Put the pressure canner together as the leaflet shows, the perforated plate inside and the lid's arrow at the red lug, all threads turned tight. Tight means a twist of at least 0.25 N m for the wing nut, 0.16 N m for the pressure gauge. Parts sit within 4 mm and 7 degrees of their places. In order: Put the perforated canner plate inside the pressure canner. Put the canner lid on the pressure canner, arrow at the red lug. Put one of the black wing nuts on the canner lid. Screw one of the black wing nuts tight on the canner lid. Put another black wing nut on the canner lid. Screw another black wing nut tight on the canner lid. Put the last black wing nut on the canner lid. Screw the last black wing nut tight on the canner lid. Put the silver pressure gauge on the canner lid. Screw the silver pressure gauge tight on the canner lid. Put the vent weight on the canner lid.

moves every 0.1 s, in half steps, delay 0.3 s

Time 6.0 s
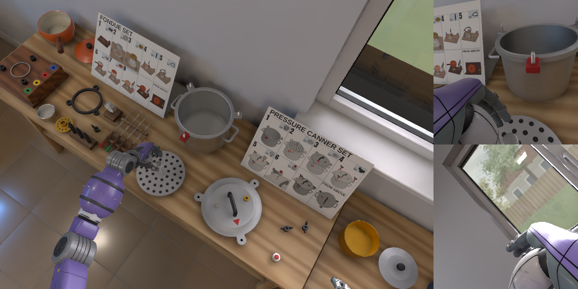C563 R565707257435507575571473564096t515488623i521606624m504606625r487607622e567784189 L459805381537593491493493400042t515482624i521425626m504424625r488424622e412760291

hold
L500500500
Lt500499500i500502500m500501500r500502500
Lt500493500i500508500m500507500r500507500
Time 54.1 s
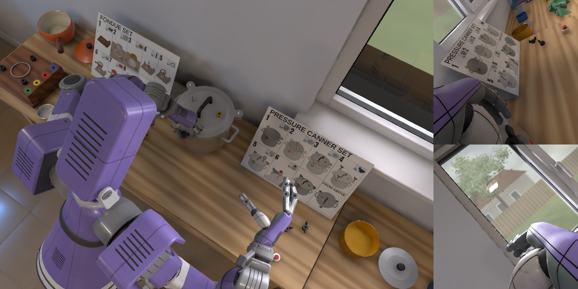C563 R541707321474507596593473527096t515488623i521606624m504606625r487607622e512784260 L487785406500600500401500512049t520485624i524420625m506421625r490460566e392753426

L543500495500488500500t494498500
L539500481502488499500t495496500
L524500470502488499500t497494500
L509500461500488500500t500493500
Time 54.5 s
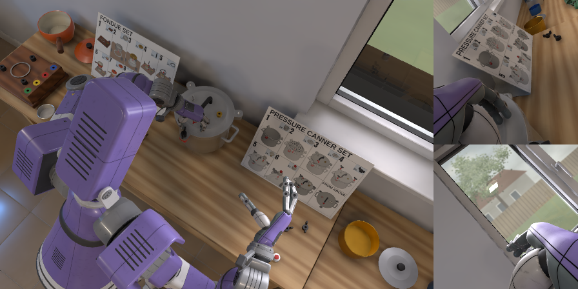C563 R540707321474507596593473527096t515488623i521606624m504606625r487607622e512783260 L494785409499600500400499503056t515492624i524420625m506421625r490460566e400755425

L492500460499488498500t503492500
L479500463499488498500t506493500
L464502473500488500500t507496500
L454504489501490502500t507500500
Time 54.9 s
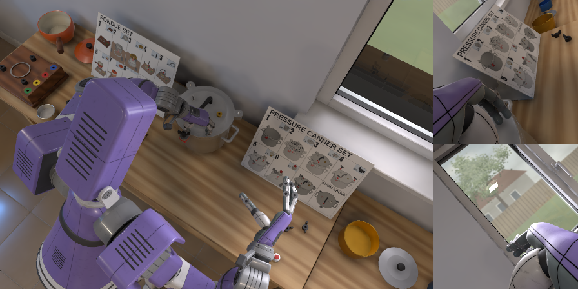C563 R541707322474507596593473527096t515488623i521606624m504606625r487607622e512783260 L497785403500600500400500494051t509486624i524420625m506421625r490460566e404757424

L454504507500490500500t505503501e454490504
L461502525498488501500t503505501
L474502537498490501500t501507501
L487502547500490500500t499507500
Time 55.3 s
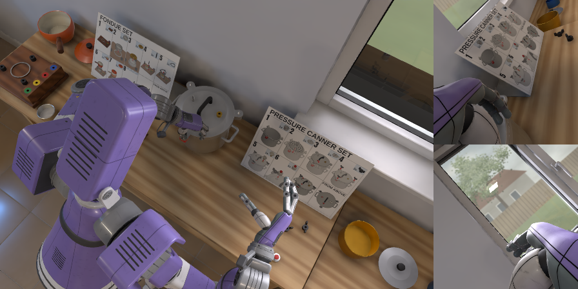C563 R541707321474507596593473527096t515488623i521606624m504606625r487607622e512784260 L489785400500600501401500486044t517479624i524420625m506421625r490460566e398757424

L506500547500490500500t497506500
L520500540500490500500t495505500
L534500529500492500500t494502500
L541500515500492500500t493499500
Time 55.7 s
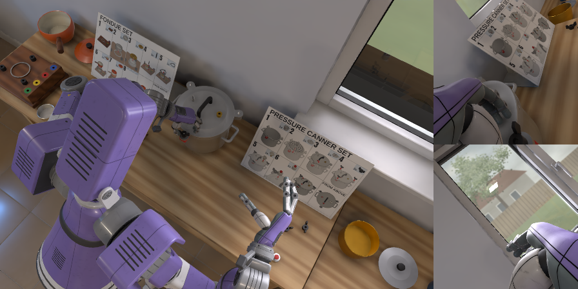C563 R541707321474507596593473527096t515488623i521606624m504606625r487607622e512784260 L486786408500600500402500478051t520486624i524420625m506421625r490460566e393755425

L544500497502492499500
L539500481502492499500t496494500
L527500467500492500500t499493500
L512500459500494500500t501492500
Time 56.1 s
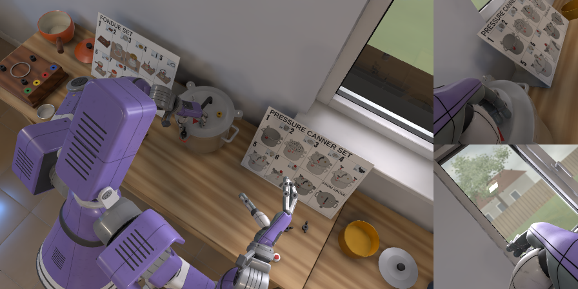C563 R540707321474507596593473527096t515488623i521606624m504606625r487607622e512783260 L495786411500600500404500472057t512492624i524420625m506421625r490460566e400756425

L495500457500494500500t504492500
L478502458500494500500t506494500
L464502470500494500500t507498500
L454502486500494500500t507502500
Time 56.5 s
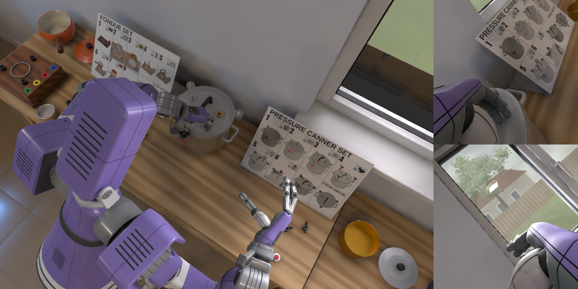C563 R541707322474507596593473527096t515488623i521606624m504606625r487607622e512783260 L496785404500600500405500467046t510482624i524420625m506421625r490460566e406758423

L454502504t505505500
L460504520500496500500t502507501
L473502536t500507501e458482506
L486502543t498507501
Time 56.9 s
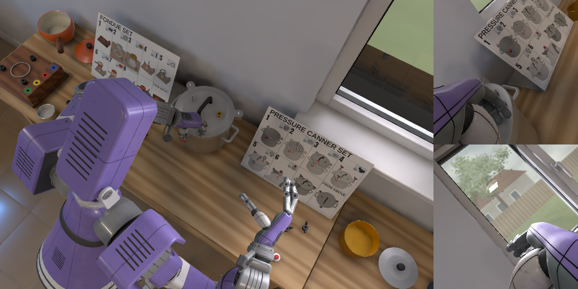C563 R541707321474507596593473527096t515488623i521606624m504606625r487607622e512784260 L488786402500600500407500464044t519480624i524420625m506421625r490460566e400759423

L506500542500498500500t496506500
L518502532t494504500
L509502508t493501500
L492506481
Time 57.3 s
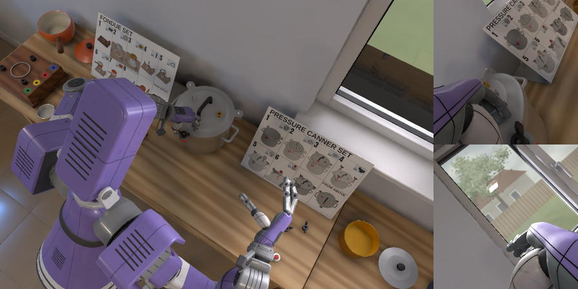C563 R541707321474507596593473527096t515488623i521606624m504606625r487607622e512783260 L486786409500600500407500463052t520488625i524420625m506421625r490460566e394756424

L479508465t495496499
L478510464t500497500
L485508476
Lt502499500
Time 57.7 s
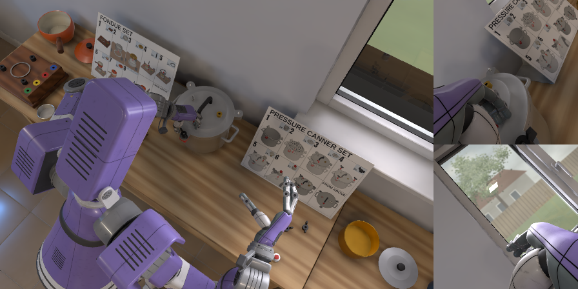C563 R541707321474507596593473527096t515488623i521606624m504606625r487607622e512783260 L485787406500600500407500462052t513488624i524420625m506420625r490460566e394757424

Lt501499500
hold
Lt500497500i500503500m500502500
Lt500492500i500508500m500508500
Lt500488500i500512500m500512500
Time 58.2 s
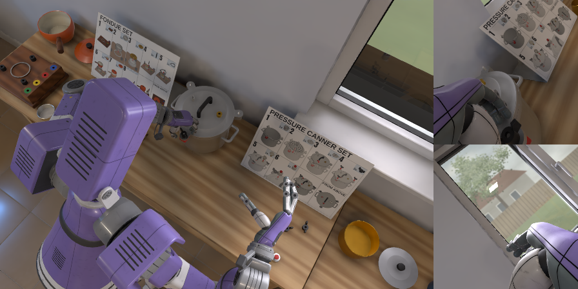C563 R541707321474507596593473527096t515488623i521606624m504606625r487607622e512783260 L483788404500600500407500462050t515486624i524420625m506421625r490460566e393758424

Lt500489500i500512500m500512500
Lt500489500i500512500m500512500
Lt500490500i500507500m500507500
Lt500496500i500505500m500505500
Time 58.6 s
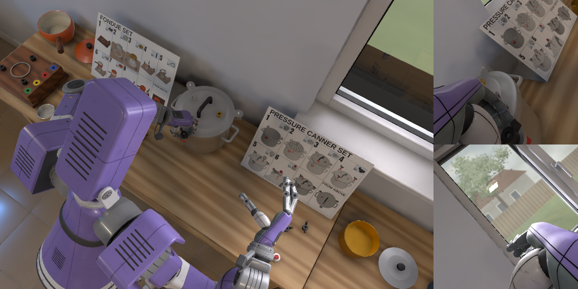C563 R541707321474507596593473527096t515488623i521606624m504606625r487607622e512783260 L484787404500600500407500463028t515475624i524432625m506432625r490460566e393758424

Lt501495498i499503499m500503499
Lt502480492i498510496m499509495r500500498
Lt504468485i497515493m499515492r500500497
L500500500500506500500i497515494r500500497
L501500502500536500500t504467485i497516494m499515493r500500497
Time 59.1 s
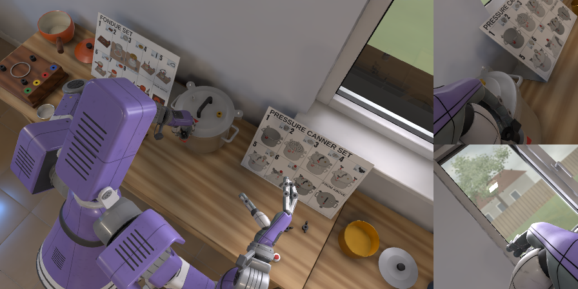C563 R541707321474507596593473527096t515488623i521606624m504606625r487607622e512783260 L484787404500600500407500463015t515469624i524439625m506439625r490460566e393758424

L501500502498568501500t504467484i497517493m499515492r500500497
L500500500500586500500t504468485m499514493r500500497
L501500502500592500500t503470486i497516493r500499497
L501500502500588500500t501472487i497515494m500512494r500499497
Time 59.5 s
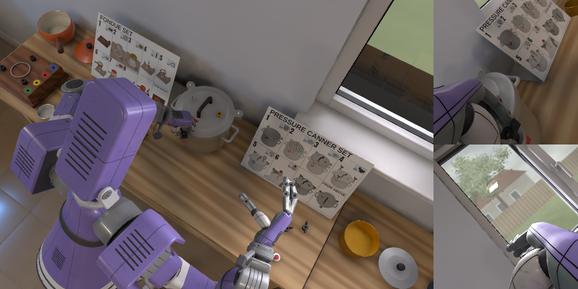C563 R541706321474507596593473527096t515488623i521606624m504606625r487607622e512783260 L483788404500600500402500478012t516467624i524440625m505440624r490460562e390755424

L503498500499586498500t501473488
L504498502499586498500t500474489m501510495r500499498
L504498502500586500500t499474489
L504498502500582500500
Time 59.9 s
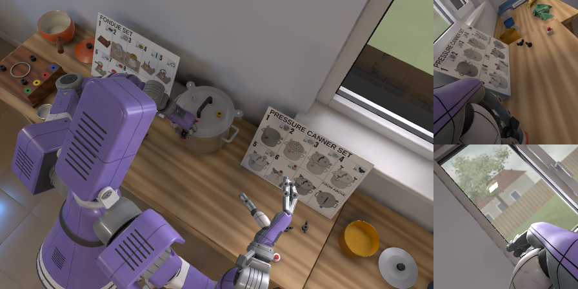C563 R541707321474507596593473527096t515488623i521606624m504606625r487607622e512783260 L483788404499600501408499539012t517467623i523439625m504441624r490459558e391752426

L506500501500580500500
L507498499500578500500
L507498499501574502500t496474489r500499499
L507498499501572502500e570484494
